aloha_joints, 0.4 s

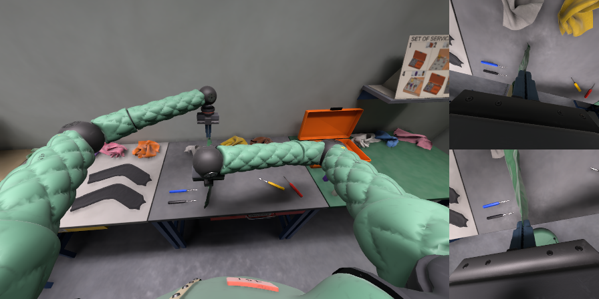R joints 64 28 -82 137 49 -105 100, 506 26 1059, 34 5 -94, 0 -100 -5, 2. L joints 77 25 -81 88 87 -101 63, 798 25 1060, -21 6 -98, 0 -100 -6, 2. Torso joints 819. Base. Head -5 44. Camera 148 -7 1581, 71 -6 -70, -9 -100 0
[1.337, 0.435, -1.416, 1.540, 1.511, -1.760, 1.108, 0.02, 1.110, 0.490, -1.426, 2.396, 0.855, -1.837, 1.747, 0.02, 0.819, 0.000, 0.000, 0.000, -0.088, 0.767]

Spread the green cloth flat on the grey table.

[1.316, 0.357, -1.459, 1.481, 1.462, -1.759, 1.135, 0.00, 1.047, 0.614, -1.452, 2.425, 0.767, -1.703, 1.713, 0.00, 0.819, 0.000, 0.000, 0.000, -0.088, 0.767]
